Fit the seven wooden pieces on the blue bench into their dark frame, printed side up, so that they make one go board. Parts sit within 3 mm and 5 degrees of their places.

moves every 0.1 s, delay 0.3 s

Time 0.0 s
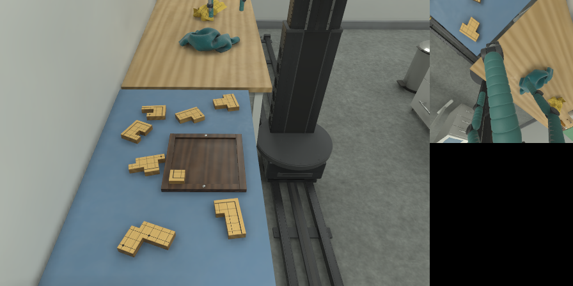C542 R509603541500600500400500500128e550488551

hold
B502500498
B506500492
B512500484
B518500476
B524500469
B530501461
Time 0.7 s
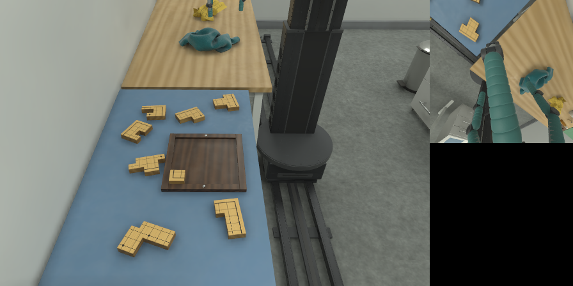C542 R509603541500600500400500502128e550488551

B536503454
B542504448
B548506443
B552509438
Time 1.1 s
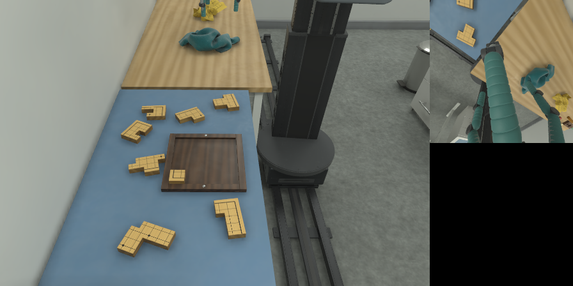C542 R504603542500600500401500512128e546488547

B557513432
B560517428
B563520425
B564525423
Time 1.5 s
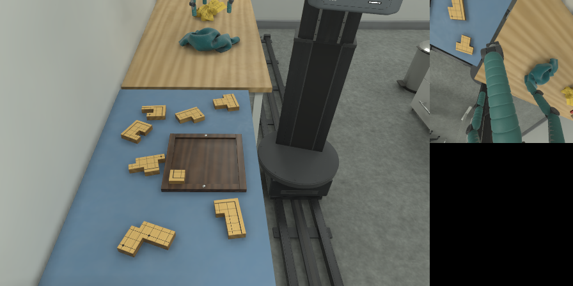C542 R498603541500600499405501530128e541488540

B564530422
B564534421
B561538421
B558541421
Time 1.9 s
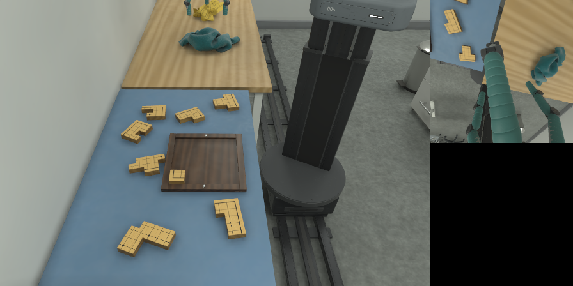C542 R496603540500600499412501548128e537488529

B554542424
B550544425
B544546427
B538545432
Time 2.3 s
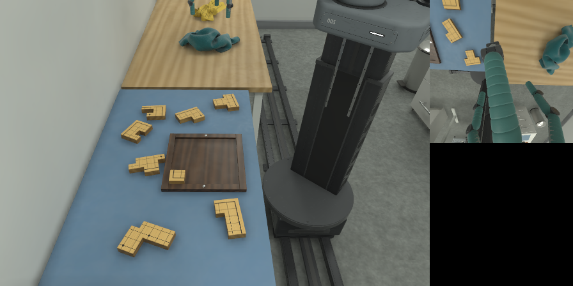C542 R502603536500600499428500570128e538488517

B534542437
B528538443
B522535449
B518531455
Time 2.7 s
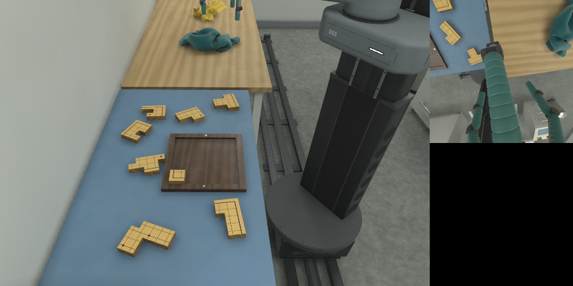C542 R511603533500600499443500582128e543488506

B514527462
B511522469
B508517476
B504511484
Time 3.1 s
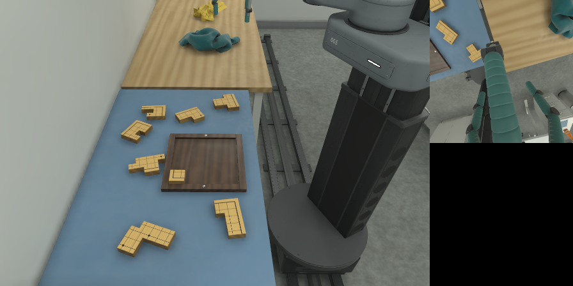C542 R523603531500600500458500591128e548488498

B502505492
hold
hold
hold
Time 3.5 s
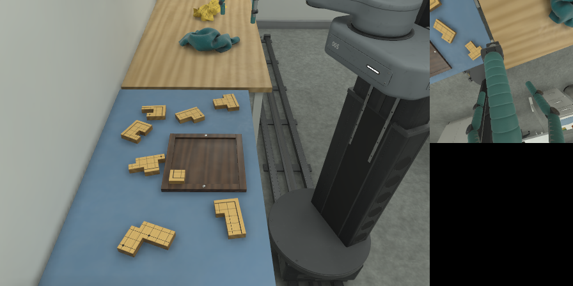C542 R528603529500600500464500593128e552488495

hold
R500500499500500500460
R499503497500502500460
R497509492500505500460
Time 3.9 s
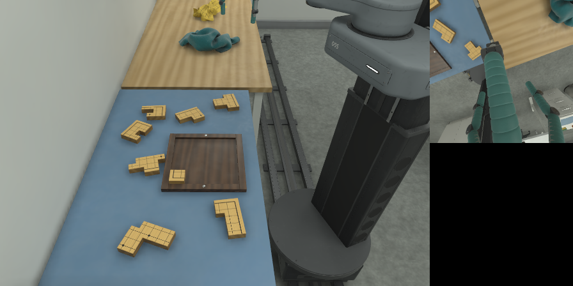C542 R528603530500600500464500593128e552488495

R492522480500513500460
R486535467500521500465
R482548454500528500500
R480555449500532500500
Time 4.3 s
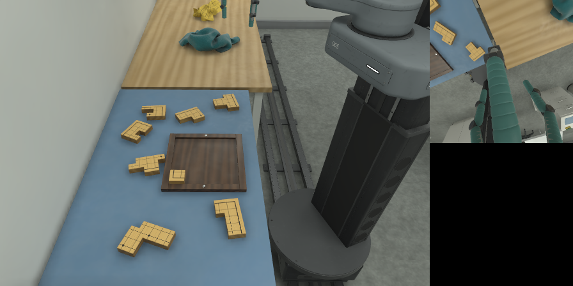C542 R527606527500600500470500595112e551488494

R482558453501530500500
R486559462501524500500
R491559476500515501500
R495557489500508501500
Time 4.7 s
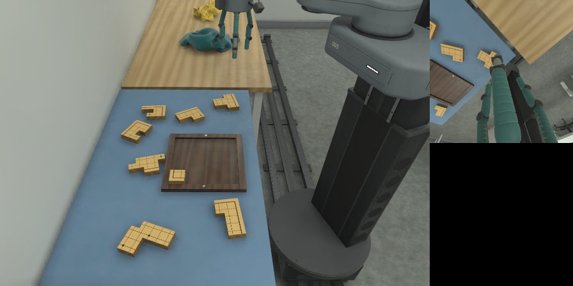C542 R519627508500600499512501599081e536496493

R499551497
R500541499
R500525500
R500511500
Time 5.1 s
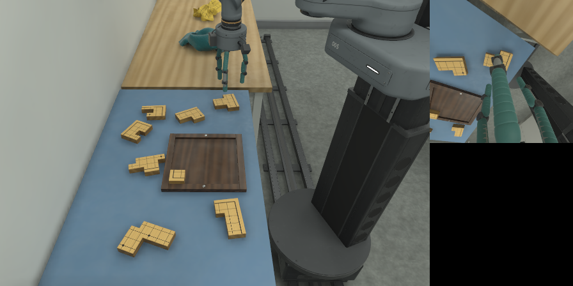C542 R515653499500600500532500595081e519517496

R500504501
R500502501
hold
hold
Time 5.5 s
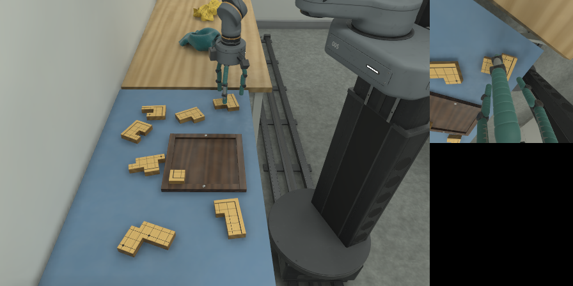C542 R516662498500600500532500595081e516529499

hold
R500502500
R500506500
R500512500
R501516500500500500496
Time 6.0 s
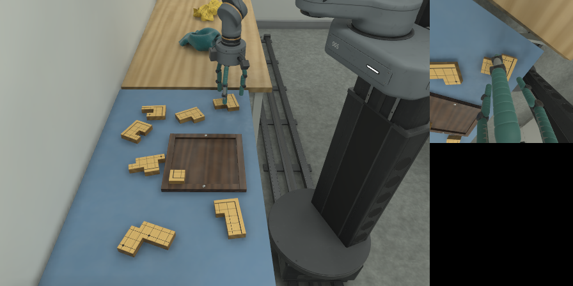C542 R516663499500600500532500595081e516530499

R501513501
R500507501
R499503500
R500501499
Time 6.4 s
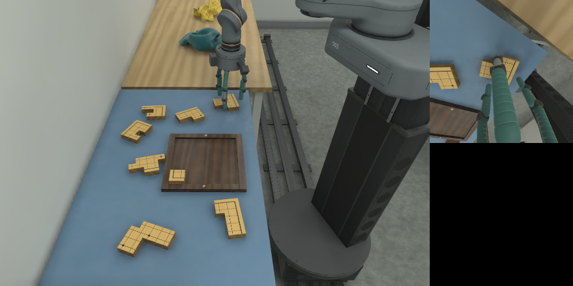C542 R516668499500600500532500595078e515535500

hold
R500500500500500500476
hold
hold
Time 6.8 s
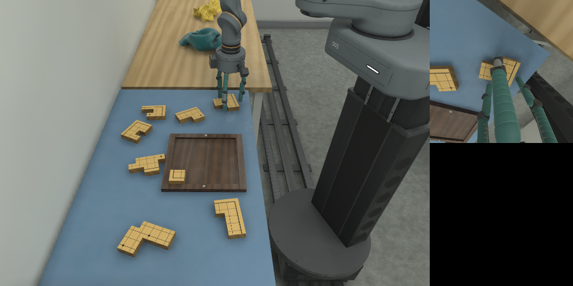C542 R516670499500600500532500595077e515537501

hold
hold
hold
hold
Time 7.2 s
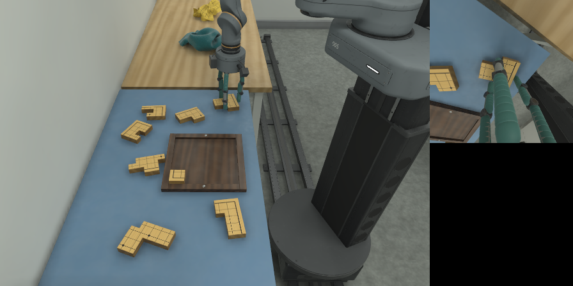C542 R516670499500600500532500595062e515537501

hold
hold
R500500500500500500490
hold
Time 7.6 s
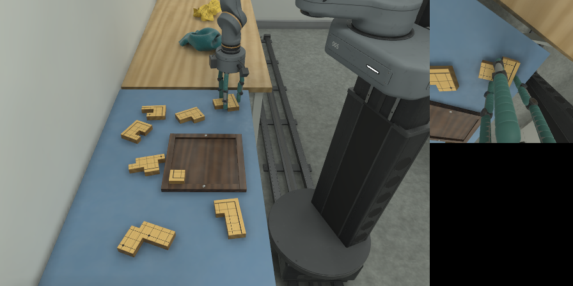C542 R516670499500600500532500595061e515537501

hold
hold
hold
R500493500
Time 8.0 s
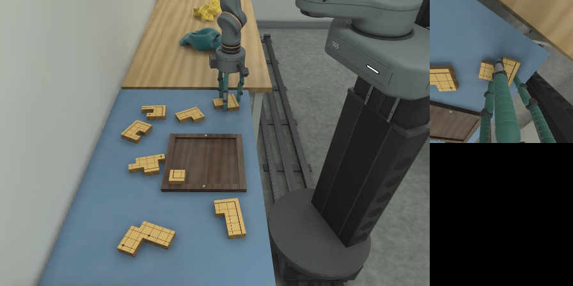C542 R516670499500600500532500595061e515537501

R500486500500499500500
R499481498500497500500
R498480494500493500500
R492487484500483500500
R487496473500471499500
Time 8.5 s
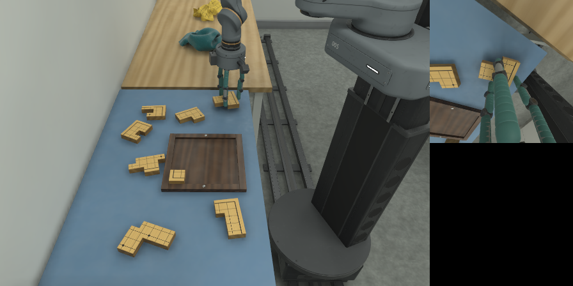C542 R516666499500600500531500595061e515534500

R483500463500461499500
R480500457500454500500
R479500454499451500500
R479500455499452500500
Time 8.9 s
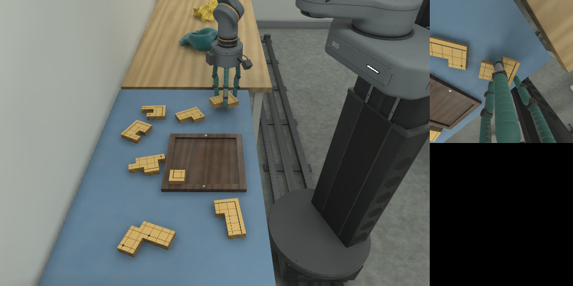C542 R513661492500600500506500600061e512528493

R479500456499451500500
R479500455500450501500
R479499455500451501500
R479499455500451500500
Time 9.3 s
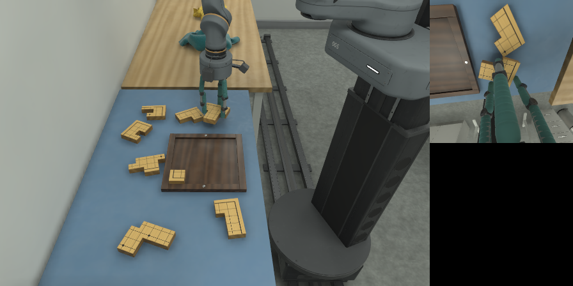C542 R502661471501600500432501573061e501528475

R479500456499451500500
R480500458499454500500
R486500471499467501500
R493500483500481501500
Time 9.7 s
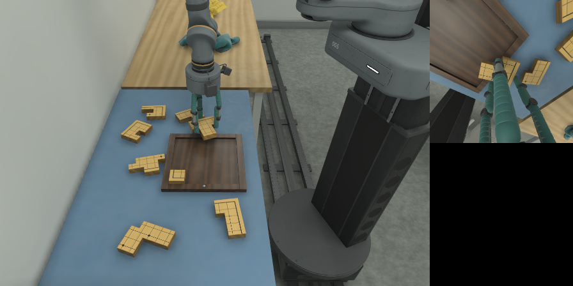C542 R493661451501600500400501506061e495528453

R497500490500488501500
R496500491500489500500
R495500491500489500500
R495500489500488500500
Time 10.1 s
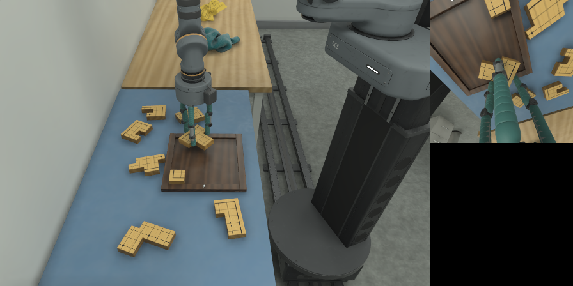C542 R488661439500600500407500463061e495528441

R495500489500489500500
R495500490499489500500
R493500485499484500500
R488500475499473499500
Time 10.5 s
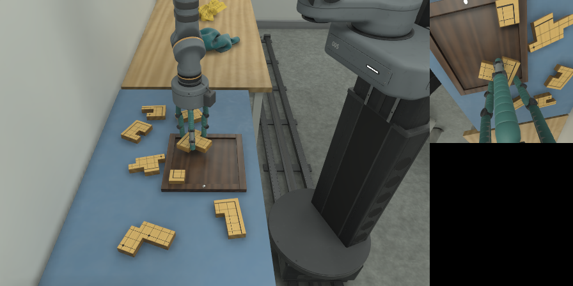C542 R486661435500600500415500447061e495529437

R486499471499469499500
R490500478499477500500
R495501489500488501500
R497502495
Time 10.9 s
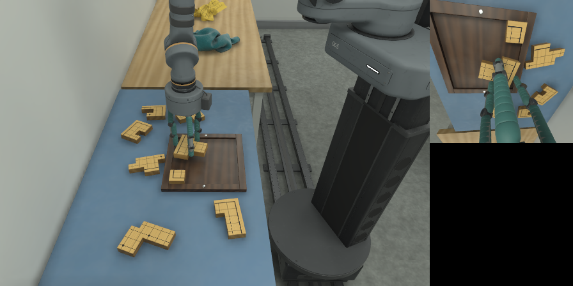C542 R482661426501600500436500423061e495530431

R497503498
hold
R500501499
hold
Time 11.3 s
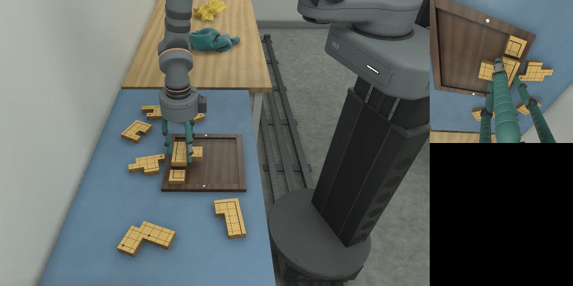C542 R479662422500600500449500414061e495531426

R500500500
hold
hold
hold
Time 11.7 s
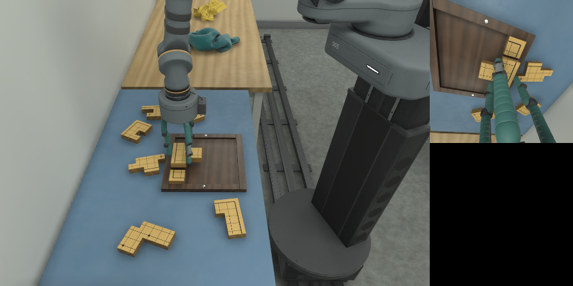C542 R479662421500600500449500414061e495532426

R500502499
R499504498
R499507499
R499508500
R500508500
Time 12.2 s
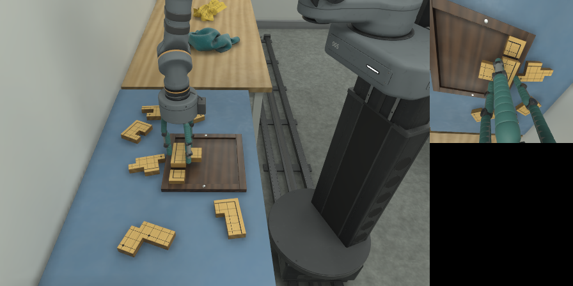C542 R479663421500600500449500414061e495532426

R500508500
R499506499
R499504499
R500502499
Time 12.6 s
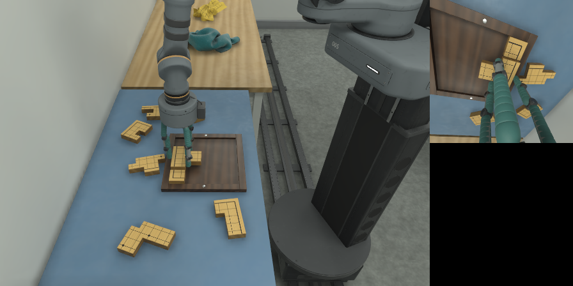C542 R479666421500600500449500414061e494535425

R500501500
hold
hold
R500501500500500499510
